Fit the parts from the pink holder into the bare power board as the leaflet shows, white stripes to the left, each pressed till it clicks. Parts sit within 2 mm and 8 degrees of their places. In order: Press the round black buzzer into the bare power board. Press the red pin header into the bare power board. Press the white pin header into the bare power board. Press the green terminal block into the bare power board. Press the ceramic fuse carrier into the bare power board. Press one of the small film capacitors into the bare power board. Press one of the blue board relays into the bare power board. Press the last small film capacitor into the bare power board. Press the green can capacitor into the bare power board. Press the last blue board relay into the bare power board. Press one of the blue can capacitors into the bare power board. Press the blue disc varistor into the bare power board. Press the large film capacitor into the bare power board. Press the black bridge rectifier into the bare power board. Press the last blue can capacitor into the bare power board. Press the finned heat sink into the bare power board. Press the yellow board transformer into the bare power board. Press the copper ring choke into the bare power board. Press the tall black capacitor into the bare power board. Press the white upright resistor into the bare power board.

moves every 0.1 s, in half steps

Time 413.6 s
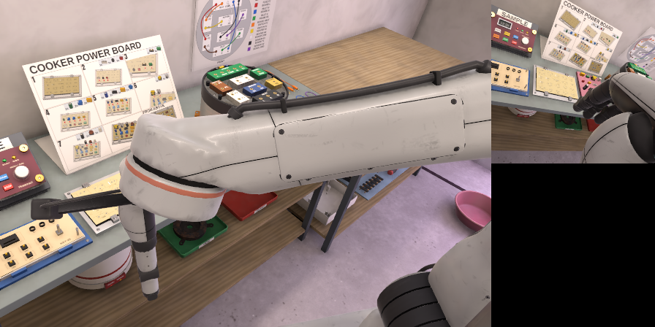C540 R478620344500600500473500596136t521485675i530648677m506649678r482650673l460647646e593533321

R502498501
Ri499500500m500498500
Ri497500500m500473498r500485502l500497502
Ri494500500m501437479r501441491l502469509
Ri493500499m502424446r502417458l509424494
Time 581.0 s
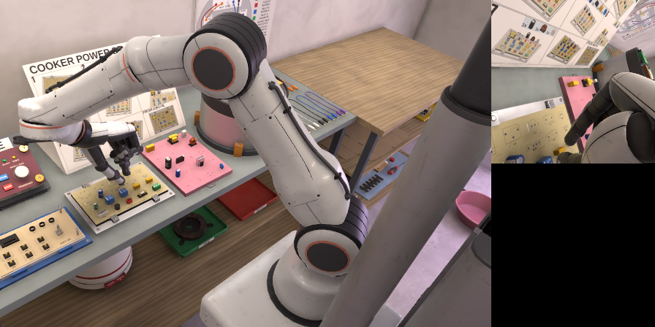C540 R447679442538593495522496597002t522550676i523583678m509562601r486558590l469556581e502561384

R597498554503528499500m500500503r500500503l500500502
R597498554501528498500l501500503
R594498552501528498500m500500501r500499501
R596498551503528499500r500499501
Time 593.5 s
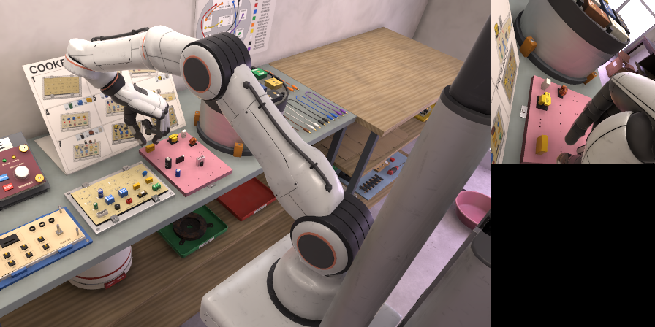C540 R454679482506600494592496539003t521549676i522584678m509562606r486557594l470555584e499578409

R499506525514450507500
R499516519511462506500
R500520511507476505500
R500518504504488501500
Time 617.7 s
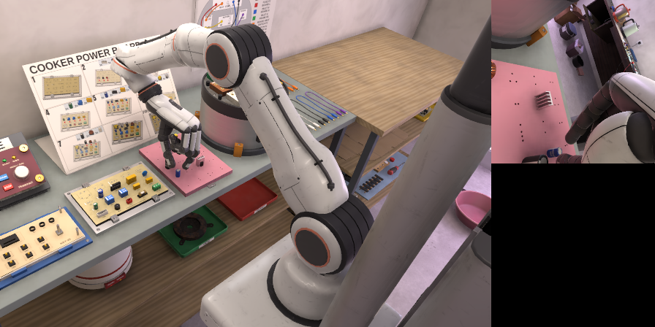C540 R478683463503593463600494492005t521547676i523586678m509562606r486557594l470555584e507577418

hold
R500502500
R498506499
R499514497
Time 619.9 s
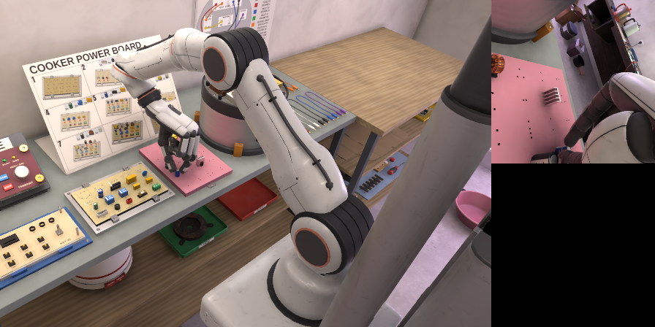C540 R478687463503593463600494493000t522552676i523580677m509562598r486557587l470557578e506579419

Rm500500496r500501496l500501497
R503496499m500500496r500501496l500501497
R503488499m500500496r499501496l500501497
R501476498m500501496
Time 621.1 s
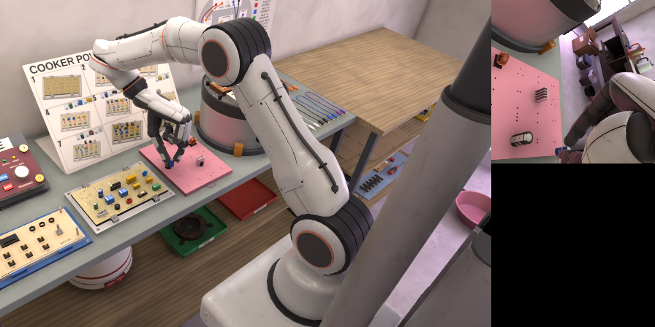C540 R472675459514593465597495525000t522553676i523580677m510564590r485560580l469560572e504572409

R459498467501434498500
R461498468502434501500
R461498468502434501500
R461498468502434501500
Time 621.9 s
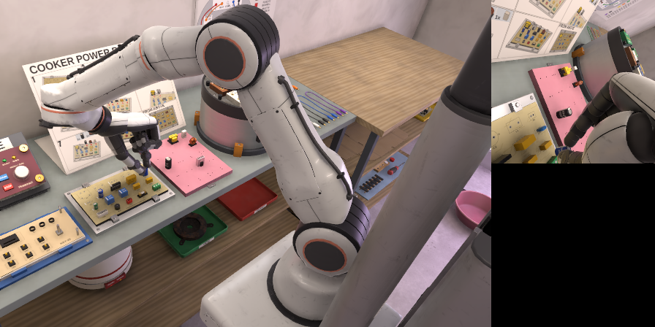C540 R455675447538592494530494595000t522553676i523580677m510564590r485560580l469560572e506559385

R466496466499434502500
R465496468499434502500
R465498468500434504500
R468498467500434504500
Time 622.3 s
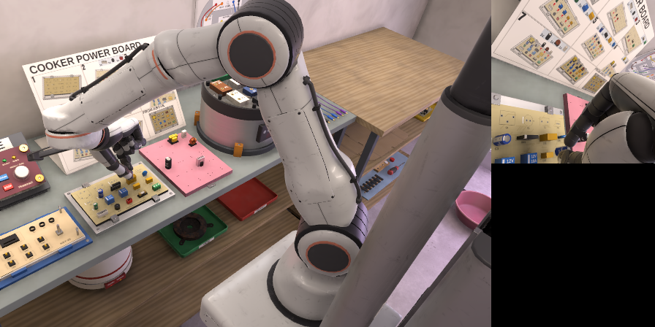C540 R447675441537592513479494598000t522553676i523580677m510564590r485560580l469559572e513552378

R470498467499434504500
R469498469499434504500
R468496471499434504500
R470496472499436504500
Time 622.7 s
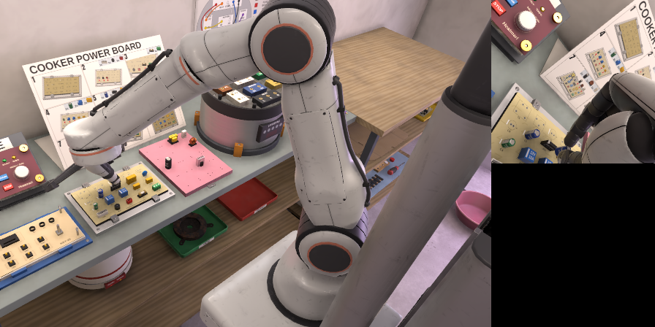C540 R439675434526592529435494576000t522553676i523580677m510564590r485560580l469559572e523547374

R470498472499432504500
R472498472499434504500
R473498475497440503500
R476498478497444503500
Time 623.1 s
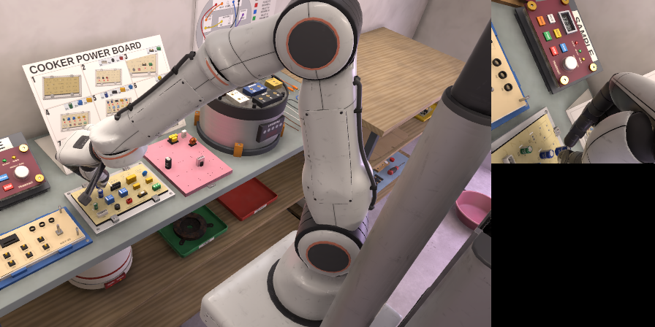C540 R431675428509592538407494536000t522553676i523580677m510564590r485560580l469559572e529545374

R482500485497456503500
R489502489497472503500
R492506493497482503500
R497520497499488502500
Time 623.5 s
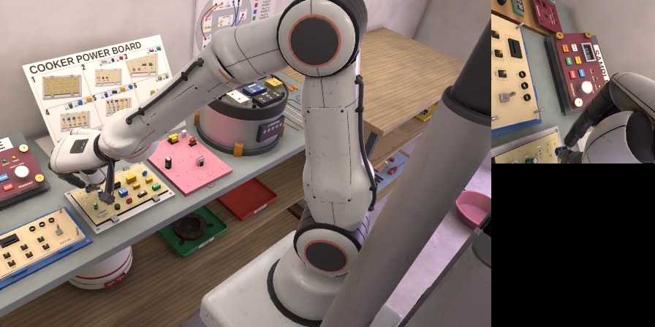C540 R427676425499592538401494511000t522553676i523580677m510564590r485560580l469559572e530545375

R500532500
R500528500
R501518498
R501508498499500502500
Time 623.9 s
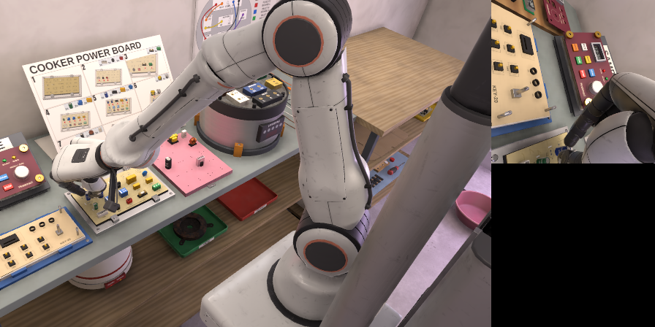C540 R426683425498592538401494509000t522553676i523580677m510564590r485560580l469559572e526546377

hold
hold
hold
R502498501
R503502503
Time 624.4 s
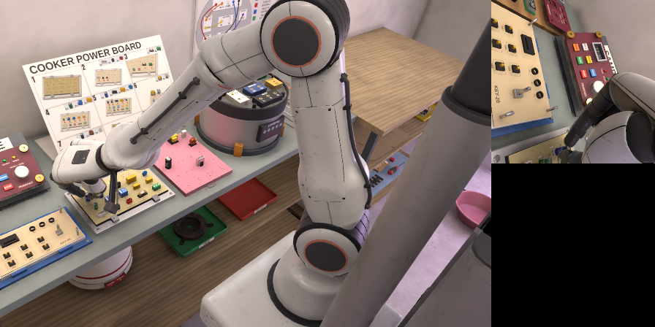C540 R426683425497592538401494509000t522553676i523580677m510564590r485560580l469559572e526546377

hold
R502504501
hold
R503502499
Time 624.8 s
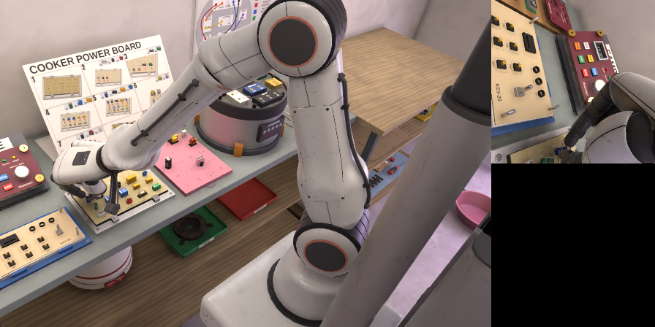C540 R426684425497592538401494509000t522553676i523580677m510564590r485560580l469559572e525547378

R502502501
R502504501500498500500
hold
hold
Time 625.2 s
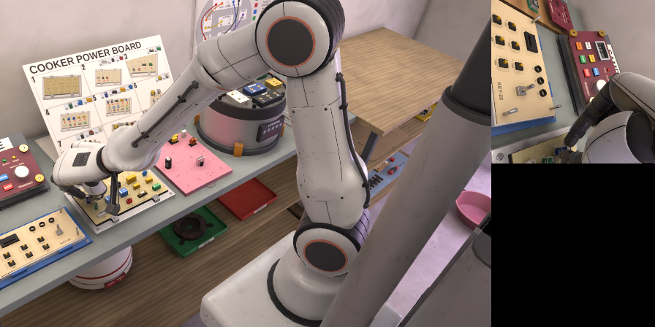C540 R426685425497592538401494508000t522553676i523580677m510564590r485560580l469559572e524547378

hold
R503502499
R503506499
R504508501
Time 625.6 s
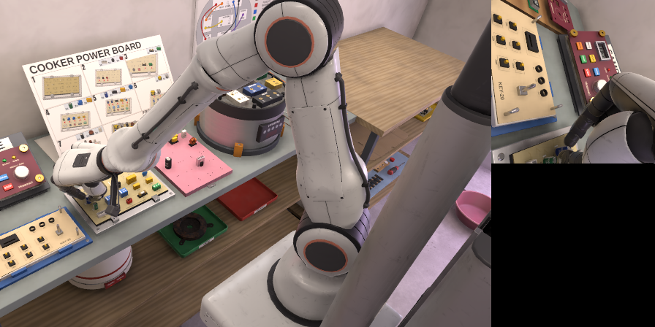C540 R426686425497592538401493508000t521553676i523580677m510564590r485560580l469559572e524547378

R504510501
R503514499
R503516499
hold
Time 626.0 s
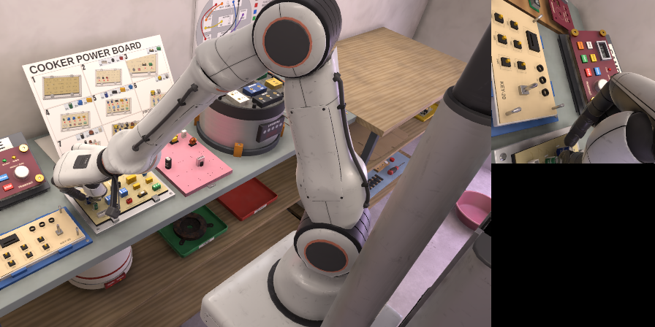C540 R426686425497592538401493508000t520553676i523580677m510564590r485560580l469559572e523548378

R504512501t504514496m500500499r500501499
R504504501
R504498501
R502498501
R502498501
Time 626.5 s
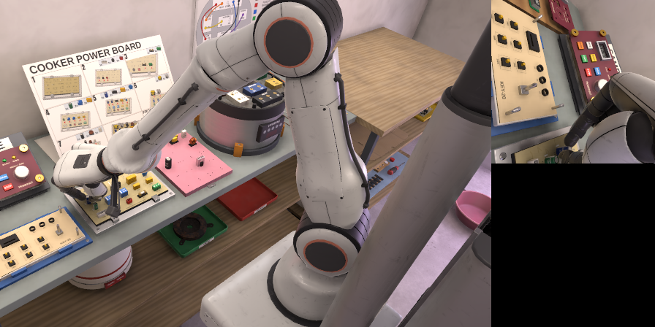C540 R427686425497592538401494508000t521553676i523580677m510564589r486561579l469560572e524547378

hold
R502498501499500502500
hold
hold
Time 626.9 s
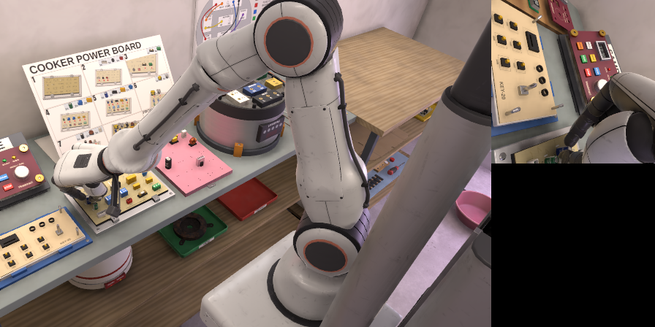C540 R427686425497593538401493508000t521553676i523580677m510564589r486561579l469560572e524547378

R502496501t504512496i502489496
R502494501t504509497i501492497
R502492501t503507498i501495498
R502492501t502504499i500496499
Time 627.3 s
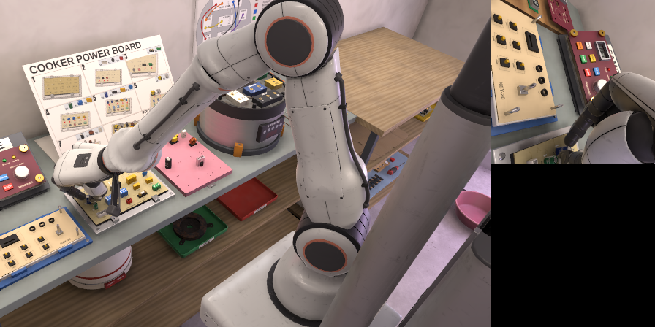C540 R427686425497593538401493508000t522552676i523581677m510564589r486561579l469560572e524547378

R502490501t500502500i500498500
R502488501t499500500i500501500
R502484501t499499500
R504478501t499500500i501500500
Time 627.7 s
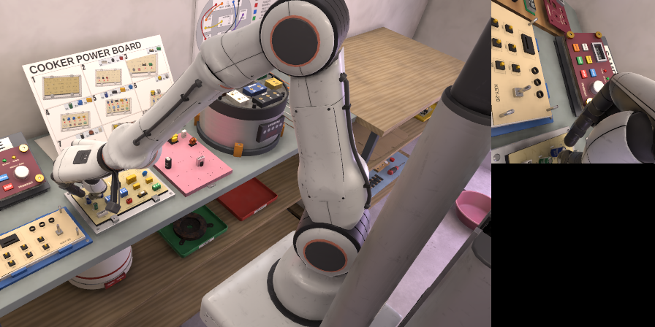C540 R426683425496592538401493508000t522552676i523581677m510564589r486561579l469560572e526546378

R509472505500502500500t499497500i499503500m500500503r500498503l500499502
R518472513500506500500t500497500m500498510r500497509l501497508
R535482526500512500500t500497500i499503500m499499507r500499507l501498505
R550494538499518497500m499499510r500499504l502497505
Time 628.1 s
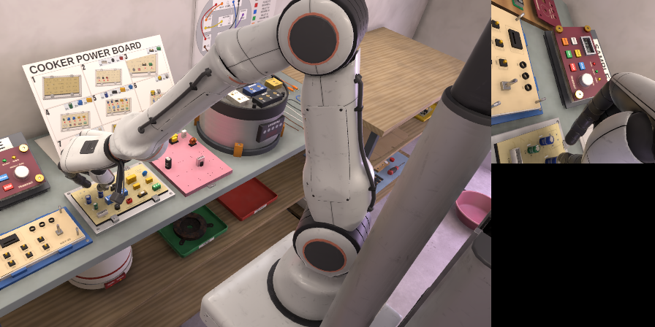C540 R432678429499593538401493515004t521549676i522584678m509563597r486558587l469557578e531544376

R565500550501522498500m499499507r500500503l501498504
R578500559500526500500m500498506l501498504
R583500563500528500500m500500503r500500503
R584502566501528498500m500501502r500500503l500500502
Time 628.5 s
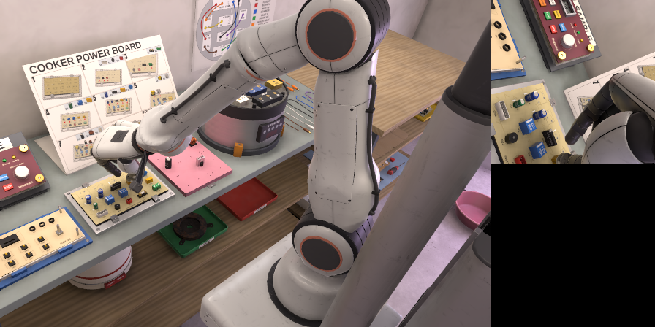C540 R448678442506593536406493533003t521548676i522585678m509561604r486558591l470554582e537543376

R584504566501528498500r500500503l500501502
R582502565501530498500t500499500m500500501
R584502566501530496500r500499502
R584502566501528496500
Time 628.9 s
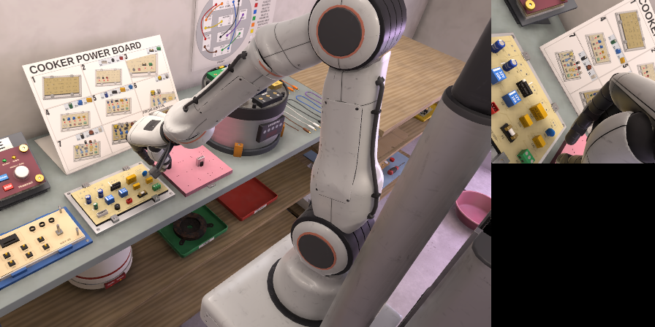C540 R466678456514593534415494552004t521548676i522585678m509562605r486557594l470555584e541542377

R583502563501528498500
R581502562501528498500
R578500561501528498500
R576500560503526497500
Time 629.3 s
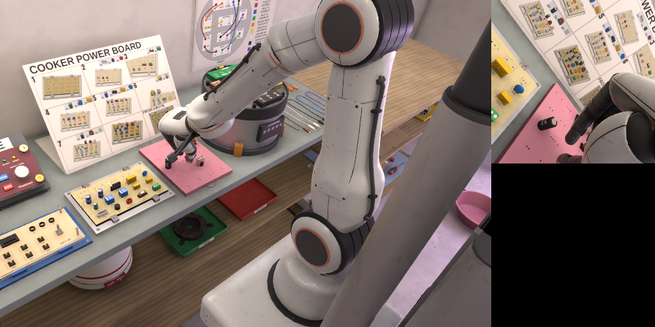C540 R483678469520593529427494568004t521548676i522585678m509562606r486557594l470555584e544542379

R563504549503522497500
R548508537501518498500
R528512521
R512512509503504499500
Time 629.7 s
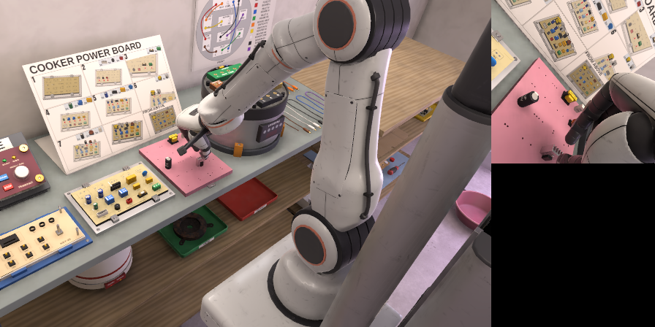C540 R492680476523593527434494575004t521548676i522585678m509562606r486557594l470555584e544543382

R504508501
hold
R502500501
hold
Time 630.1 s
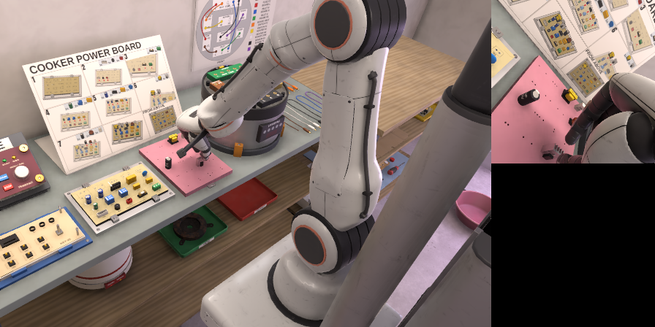C540 R492681476524593528435494576004t521548676i522585678m509562606r486557594l470555584e543543383

hold
R501504498500502500500
R499510497
R498516499
